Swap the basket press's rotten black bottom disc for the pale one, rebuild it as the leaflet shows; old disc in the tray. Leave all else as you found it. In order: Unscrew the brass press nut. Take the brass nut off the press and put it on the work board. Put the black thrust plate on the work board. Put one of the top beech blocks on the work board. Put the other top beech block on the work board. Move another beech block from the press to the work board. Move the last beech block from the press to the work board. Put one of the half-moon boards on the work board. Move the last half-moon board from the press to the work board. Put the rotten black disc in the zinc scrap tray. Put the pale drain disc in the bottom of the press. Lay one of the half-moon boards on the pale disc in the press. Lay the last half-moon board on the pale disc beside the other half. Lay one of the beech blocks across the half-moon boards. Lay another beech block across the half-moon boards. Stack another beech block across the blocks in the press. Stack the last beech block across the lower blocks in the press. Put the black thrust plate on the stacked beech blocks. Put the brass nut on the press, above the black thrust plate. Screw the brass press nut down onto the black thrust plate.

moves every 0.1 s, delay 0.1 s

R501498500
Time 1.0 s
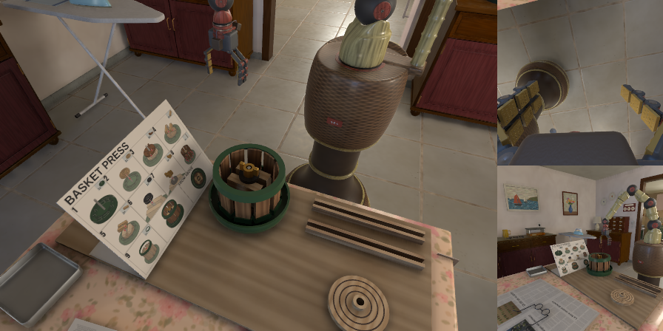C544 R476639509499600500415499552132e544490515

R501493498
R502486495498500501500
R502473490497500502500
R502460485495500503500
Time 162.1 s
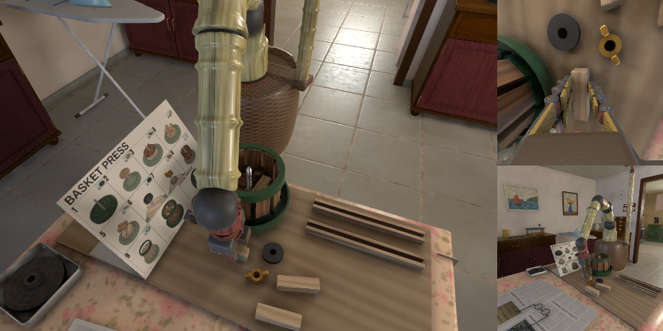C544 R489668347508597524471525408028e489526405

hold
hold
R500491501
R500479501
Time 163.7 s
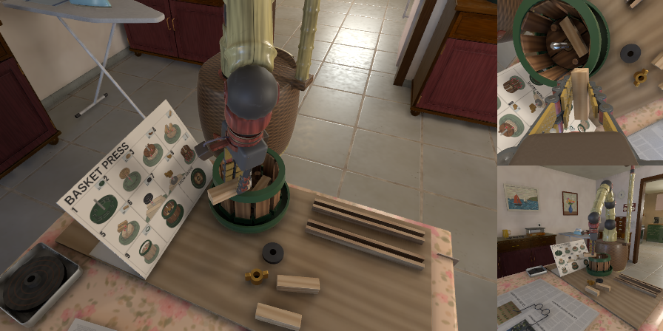C544 R492625373486597519557524421027e498489442

R506499555501473500500
R505499549501476500500
R503499536501483499500
R502499524501490499500
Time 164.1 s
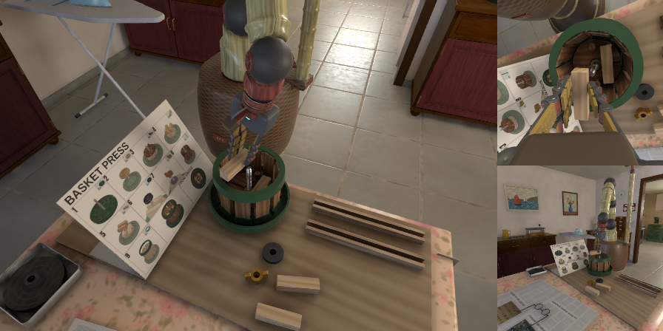C544 R494626394480597513581524446027e499482457

R501499511501496500500
hold
R500498501500500500500
hold
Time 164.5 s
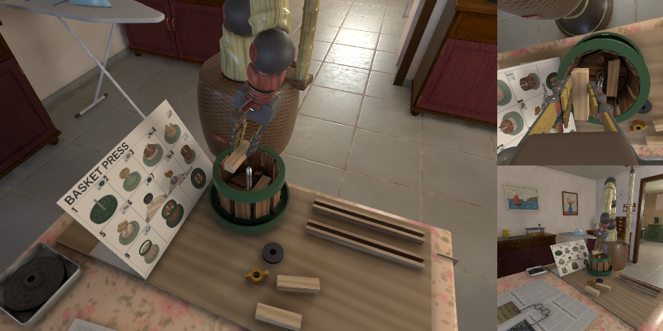C544 R495626397479597513584525452027e500482459

hold
hold
R500505501
R500514501
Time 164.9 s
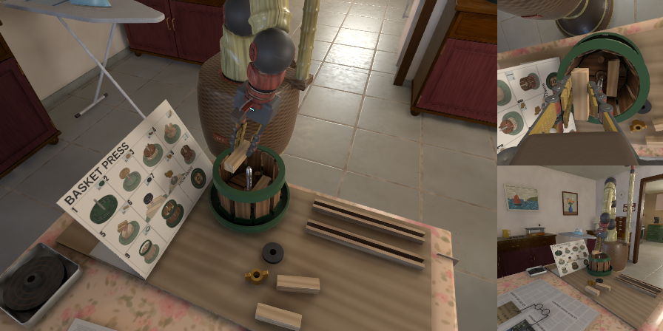C544 R495626398480597513584524451027e500482459

R500526502
R499533502
R498537503
R498537503
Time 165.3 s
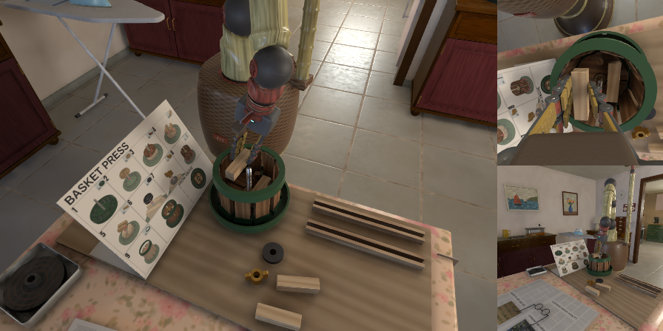C544 R495635398479597513584524452027e500486452

R498534503
R498528503
R499519503
R499511502499500500510
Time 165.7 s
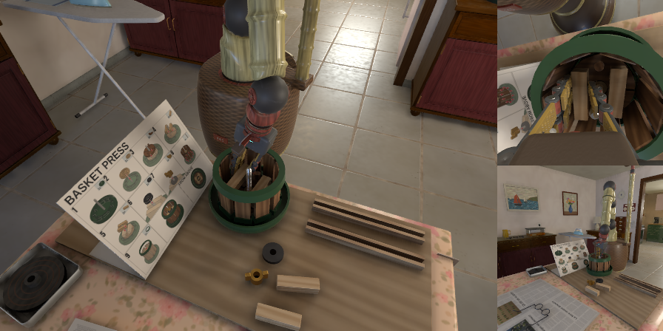C544 R494651398480597513584524451027e502494441

R499504501499499500506
hold
R500500502500500500500
R500499501
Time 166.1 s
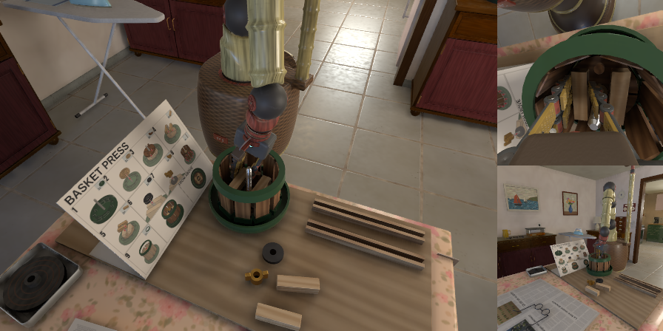C544 R494653398479597512584524452035e502495440

hold
hold
hold
R500492501
R501484501
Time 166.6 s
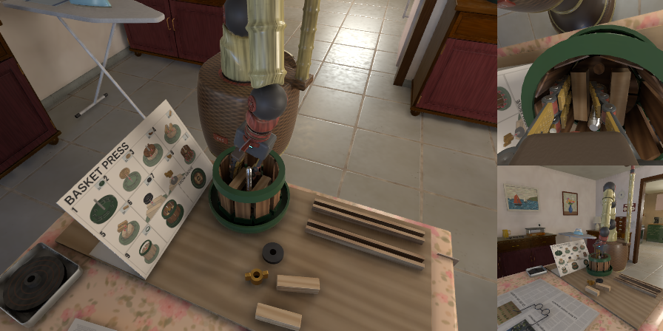C544 R494654398479597513584524452033e502495440

R502470499
R503459499
R505450497
R506449495500502500509
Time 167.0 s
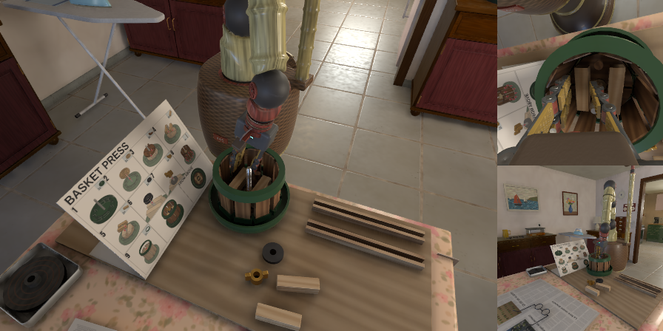C544 R495641398480597512584524452033e501487451

R507458484500506499500
R509472470500511498500
R512488457499516498500
R514498448498520498500
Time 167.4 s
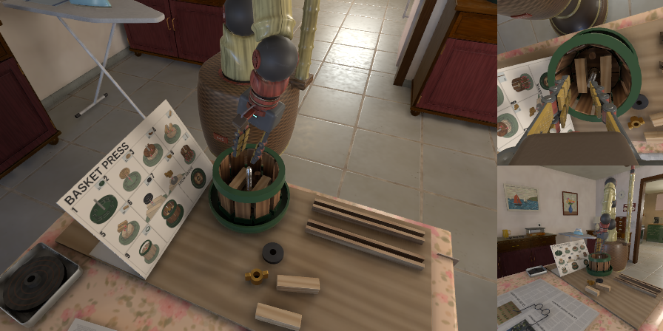C544 R498626389482598513579522443041e501485450

R514503446498521497500
R513502446497522497500
R513503447496522497500
R513505447495522498500
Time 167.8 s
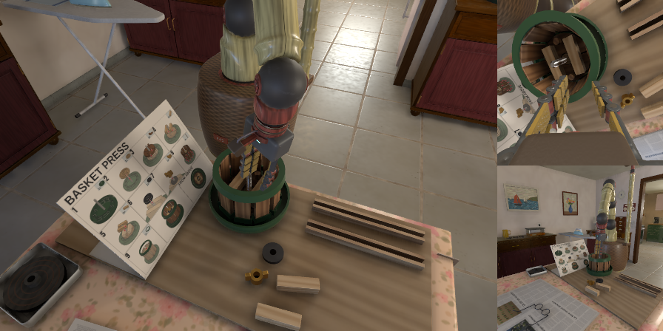C544 R503628369489598515562519424042e501491438

R513511448495522498500
R513517449495522498500
R512523451495522499500
R512527453495522499500
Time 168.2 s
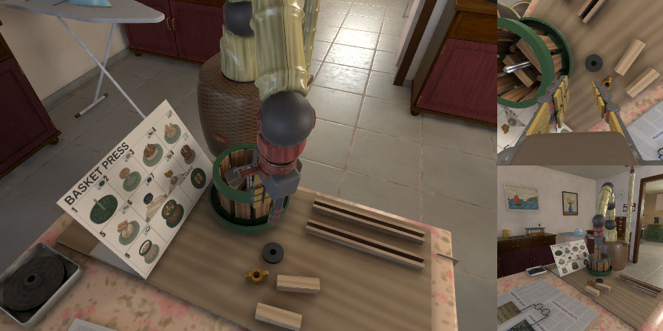C544 R509633345497599512533513406042e503504420

R512529454495521499500
R512530455495521499500
R511530454494521500500
R511529456494521501500
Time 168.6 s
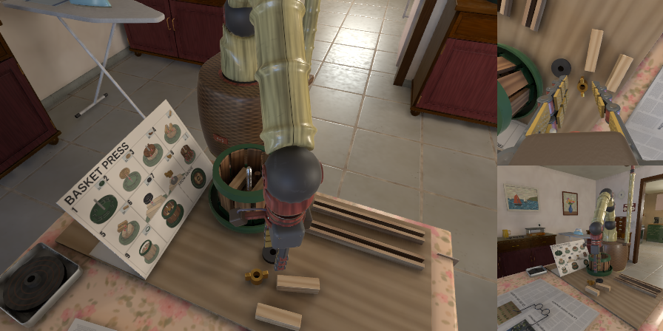C544 R513644328500600509508509401042e504515410

R510527459495520501500
R509522465495517501500
R506516475496512500500
R503508486497507500500
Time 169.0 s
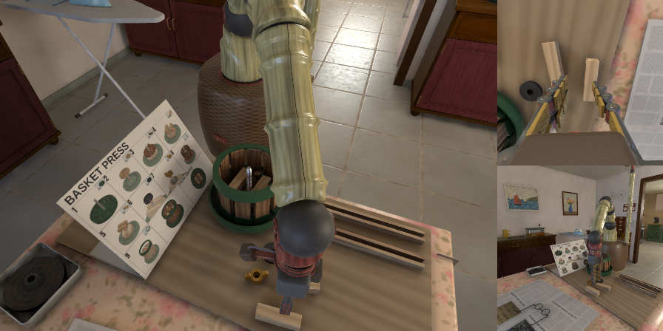C544 R518656310500600503478503402042e507533398

R501502494498504500500
R500499499
hold
hold
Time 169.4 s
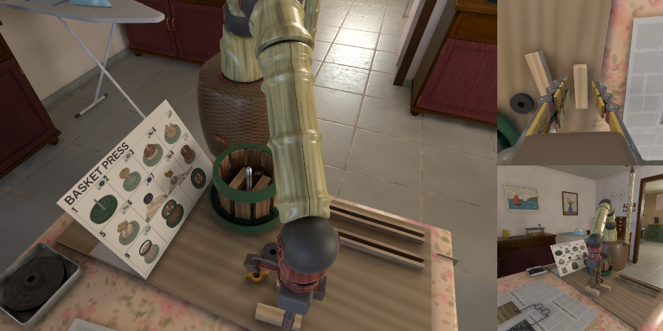C544 R519658307500600501473501404042e507535397

R499505501
R499512501
R499518502
R500517502499500500500
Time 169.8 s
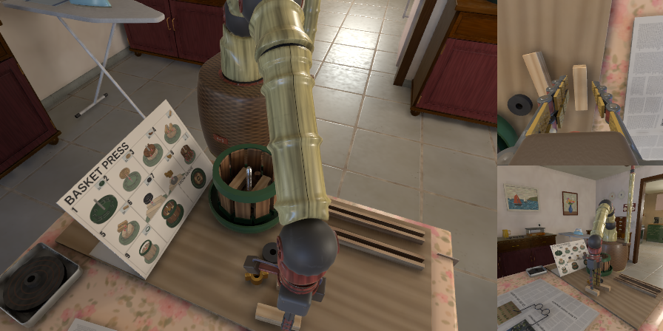C544 R519662307500600501473501404042e507538396

R500515502
R500510502
R499504502
R499501502
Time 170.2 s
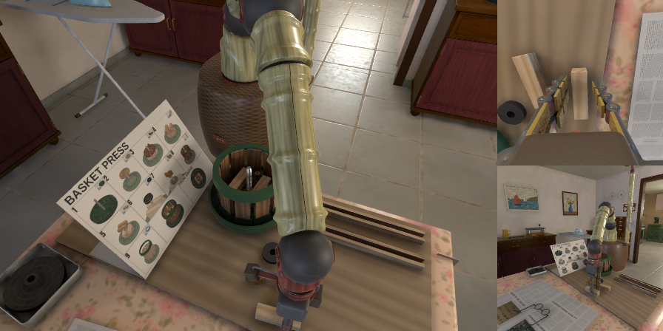C544 R519668307500600500473501404042e507541395

hold
R500498502500500500475
hold
hold
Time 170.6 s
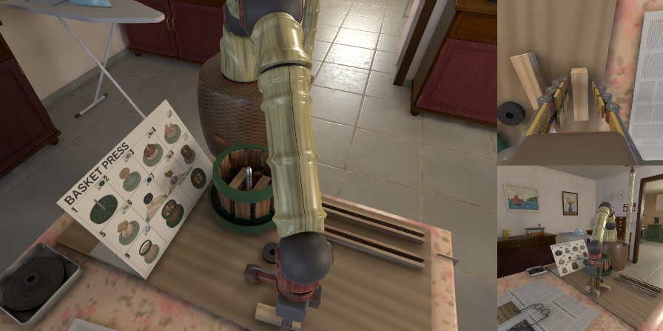C544 R519668307500600501473501404042e507541395

hold
hold
hold
hold
